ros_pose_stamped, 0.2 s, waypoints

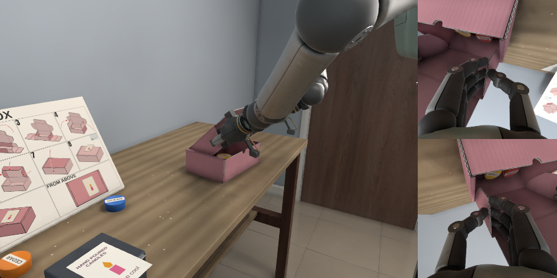R 528 -77 137, 82 16 -55, -2 97 25, 0, tips 0 -7 144, 23 10 147, 0 9 147, -23 7 146. L 573 128 136, 68 -50 -54, 44 87 -24, 0, tips 0 9 143, 23 -7 146, 0 -6 147, -23 -6 146. Base. Camera 243 956 423, 38 -87 -30, -91 -41 2
right_pose: {position: {x: 0.5276, y: -0.0766, z: 0.1372}, orientation: {x: 0.048, y: 0.878, z: 0.116, w: 0.462}}
right_gripper: {position: 0.0000}
right_thumb: {thumb_x: 0.0000, thumb_y: -0.0066, thumb_z: 0.1442}
right_index: {index_x: 0.0230, index_y: 0.0104, index_z: 0.1473}
right_middle: {middle_x: 0.0000, middle_y: 0.0087, middle_z: 0.1467}
right_ring: {ring_x: -0.0230, ring_y: 0.0069, ring_z: 0.1460}
left_pose: {position: {x: 0.5733, y: 0.1284, z: 0.1363}, orientation: {x: 0.148, y: 0.865, z: -0.213, w: 0.429}}
left_gripper: {position: 0.0000}
left_thumb: {thumb_x: 0.0000, thumb_y: 0.0091, thumb_z: 0.1435}
left_index: {index_x: 0.0230, index_y: -0.0066, index_z: 0.1463}
left_middle: {middle_x: 0.0000, middle_y: -0.0059, middle_z: 0.1468}
left_ring: {ring_x: -0.0230, ring_y: -0.0061, ring_z: 0.1463}
base: {forward: 0.0000, left: 0.0000, turn_left: 0.000}

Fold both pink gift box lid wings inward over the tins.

right_pose: {position: {x: 0.5245, y: -0.0797, z: 0.1270}, orientation: {x: 0.026, y: 0.863, z: 0.103, w: 0.494}}
right_thumb: {thumb_x: 0.0000, thumb_y: 0.0071, thumb_z: 0.1382}
right_index: {index_x: 0.0230, index_y: -0.0001, index_z: 0.1429}
right_middle: {middle_x: 0.0000, middle_y: -0.0016, middle_z: 0.1423}
right_ring: {ring_x: -0.0230, ring_y: -0.0026, ring_z: 0.1415}
left_pose: {position: {x: 0.5700, y: 0.1287, z: 0.1280}, orientation: {x: 0.162, y: 0.846, z: -0.213, w: 0.461}}
left_thumb: {thumb_x: 0.0000, thumb_y: -0.0052, thumb_z: 0.1367}
left_index: {index_x: 0.0230, index_y: 0.0020, index_z: 0.1423}
left_middle: {middle_x: 0.0000, middle_y: 0.0037, middle_z: 0.1426}
left_ring: {ring_x: -0.0230, ring_y: 0.0008, ring_z: 0.1432}
base: {forward: -0.0001, left: 0.0000, turn_left: 0.000}
